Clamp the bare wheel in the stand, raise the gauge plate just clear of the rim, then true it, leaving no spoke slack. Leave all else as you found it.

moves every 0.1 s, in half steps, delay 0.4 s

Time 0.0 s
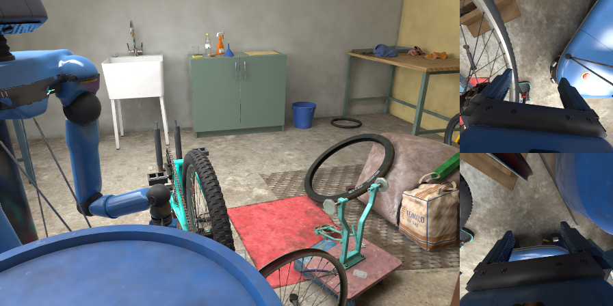C522 R450710422501600500474501403094e370658420 L444695496503600497400503496094e372659528

hold
R500496500 L500496500
R500490500e500490500 L500490500e500490500
R500480500e500478500 L500480500e500478500
R500470500e500468500 L500470500e500468500
R500462500e500462500 L500462500e500462500
R500454500e500458500 L500452500e501460498
R500450500e500460500 L500448500e503460499
R500452500e500460500 L500452500e503460499
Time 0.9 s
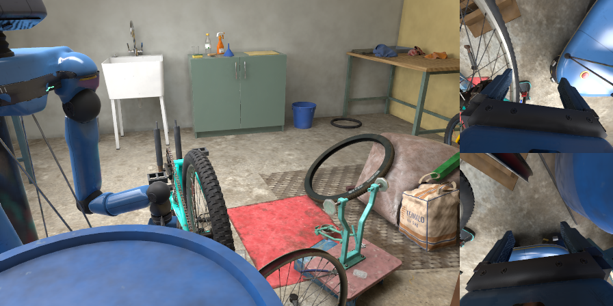C522 R450706422501600500474501403094e370654419 L444691496503600497400503496094e372655528

R500456500e500460500 L500458500e500460500
R500458500e500460500 L500460500e500460500
R500462500e500460500 L500464500e500460500
R500462500e500460500 L500462500e500460500
R500458500e500460500 L499458502e500460500
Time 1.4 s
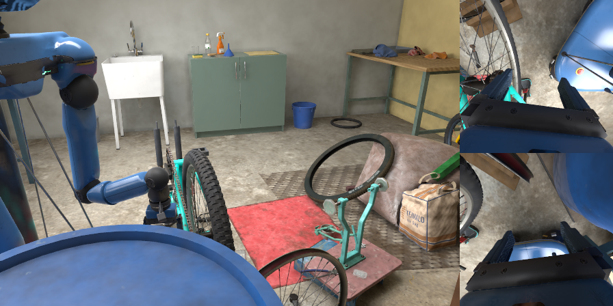C522 R450693422501600500474501403094e370643419 L444677496503600497400503496094e372643528

R500460500e500460500 L500460500e500460500
R500460500e500460500 L498460499e500460500
R500462500e500460500 L500462500e499460502
R500460500e500460500 L500460500e500460500
R499458502e500460500 L500458500e500460500
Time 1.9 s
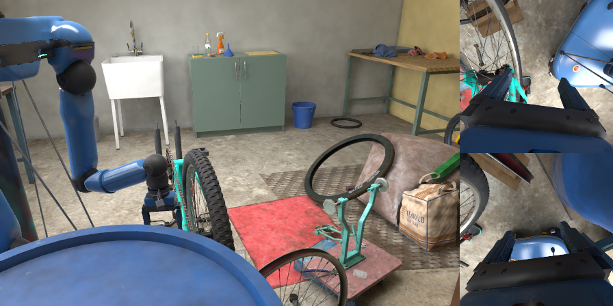C522 R450681422501600500474501403094e370632419 L444666496503600497400503496094e372632528

R499458502e500460500 L500458500e500460500
R498462499e500460500 L500460500e500460500
R498462499e500460500 L500462500e499460502
R500462500e500460500 L500462500e499460502
R500460500e500460500 L500460500e500460500
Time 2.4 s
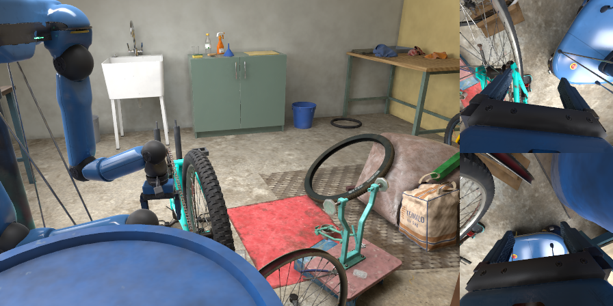C522 R450670422501600500474501403094e370620420 L444655496503600497400503496094e372621528

R500458500e500460500 L500460500e500460500
R500460500e500460500 L500460500e499460502
R500466500e500460500 L499466502e497460501
R500474500e500462500 L500476500e495462502
R500486500e500478500 L500486500e497476501
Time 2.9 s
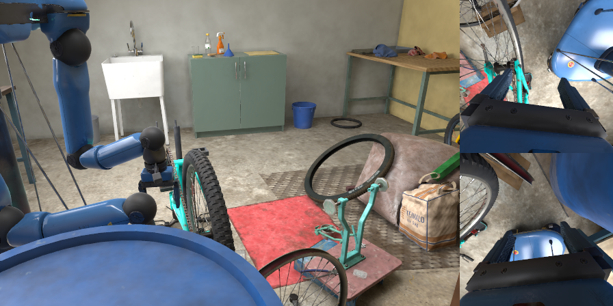C522 R450659422501600500474501403094e370609419 L444644496503600497400503496094e372610528

hold
R500498500
hold
hold
R491502516507514495466 L518470467494510490500
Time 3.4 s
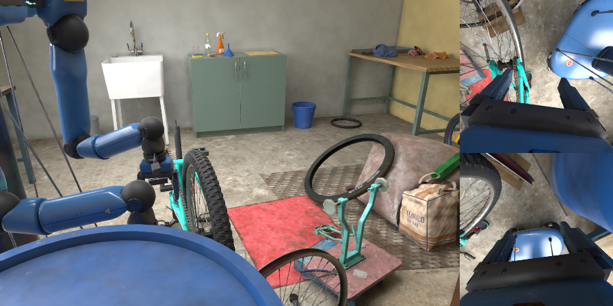C522 R450654422501600500474501403094e370602419 L444639496503600497400503496094e371602528

R485504531514526492500 L538444432488520480500
R481504535517530491500 L542436420487524479500
R482502533517532491500 L538434420487524479500
R482498533518530492500 L533432420485524478500
R481496535520530493500 L530432421484522480500
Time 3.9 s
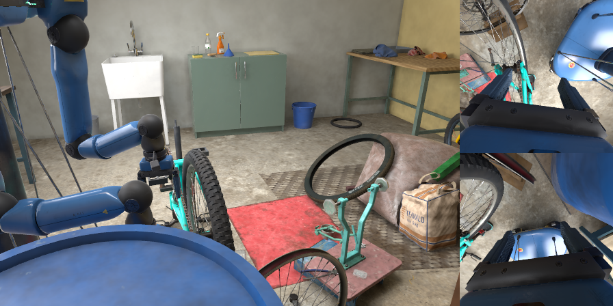C522 R448654425505600505465507407094e366602419 L448633489510599493401510503094e375603527

R481494535519530495500 L529430420486520481500
R480494532518530496500 L526428421487520479500
R481492530520530497500 L526428421487520479500
R481488530522528498500 L527428423487518482500
R479486530522528498500 L532428426489514483500
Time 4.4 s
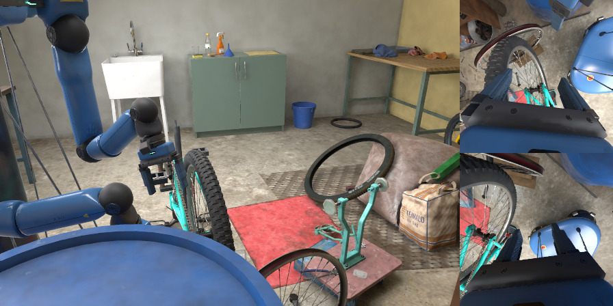C522 R443654434515597519440525424060e354603419 L458614467526593476408532522094e388603519

R479486530522528498500 L540430428491510483500
R479484530522528501500 L554434436493506484500
R480482528524528502500 L569442449499500486500
R481480526524528502500 L585456470503492490500
R479478525523526504500 L595470489507486495500
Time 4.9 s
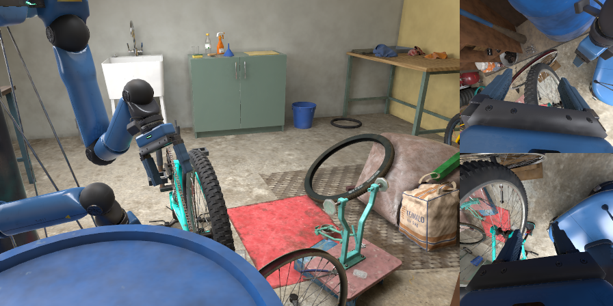C522 R437651443524591532422538450060e343602418 L467594446538584462419550531094e401599506

R479476525523526504500 L602484511510482499500
R480476523522524505500 L601496529512478502500
R488486514514514503500 L597504545516476504500
L593510554515476506500
L586514564517474507500
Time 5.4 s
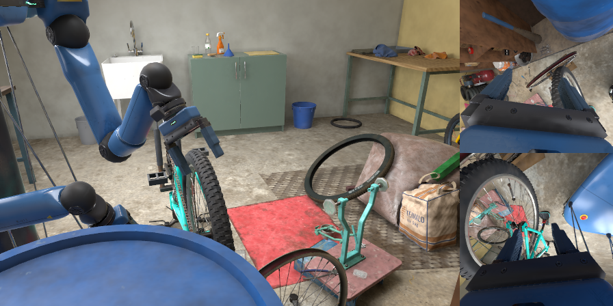C522 R431645450532584544412544482060e333600417 L491583439547583470421555527094e419590493

L579516572516474509500
L575518579516474509500
R499498502 L570518585517476510500
L562518587517476511500
L557518591517476511500
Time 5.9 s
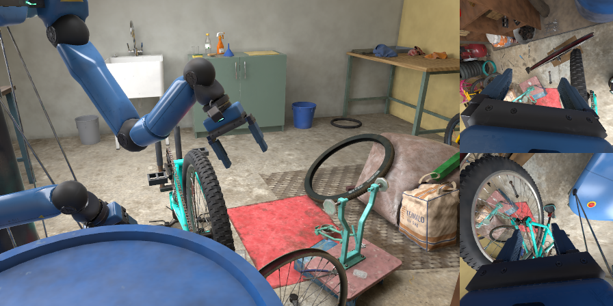C522 R430643452534581547410543490060e330600417 L516586454545589493412546515094e434580492

L549516596516476513500
L544514598516476513500
L538512601517476514500
L532508603517478514500
L528504602517478514500
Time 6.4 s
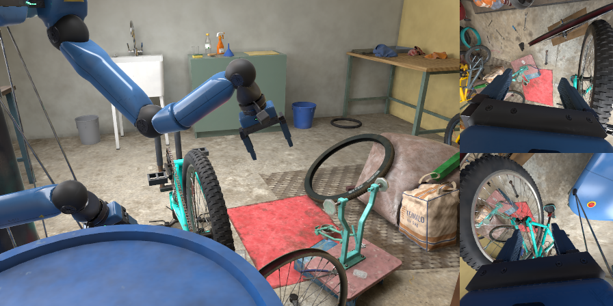C522 R430643452534581547410543490060e330600417 L532591479533593516406534500094e446571497

L522498604516478516500
L518490604516478516500
L515478600516480516500
L515456588516484516500
L516440571516488513500
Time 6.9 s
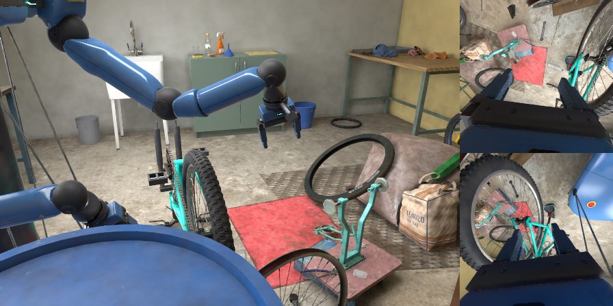C522 R430643452534581547410543490060e330600417 L541593508513592536404520483094e458559505

L510458540510494508500
L503484511
L500498500
hold
B500500499
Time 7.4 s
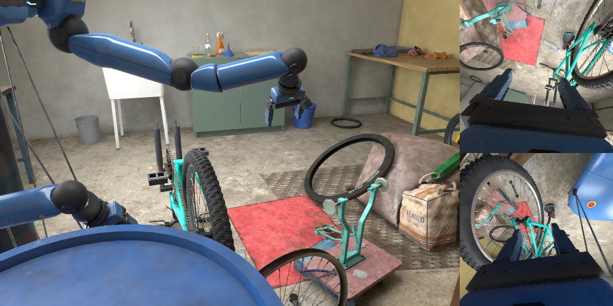C522 R430643452534581547410543490060e330600417 L545583529495587549405511472094e468539511

B501499492
B502499479
B503498465
B505496452
B506495442
